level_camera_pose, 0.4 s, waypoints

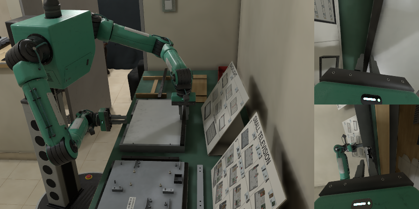R -205 780 1377, 100 0 -10, 0 100 0, 14. L 88 762 1346, 1 100 -1, -99 1 11, 17. Base. Camera 814, -3 46 89, 100 5 0
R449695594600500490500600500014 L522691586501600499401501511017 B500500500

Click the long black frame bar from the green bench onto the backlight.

L522690586501600499401501511030
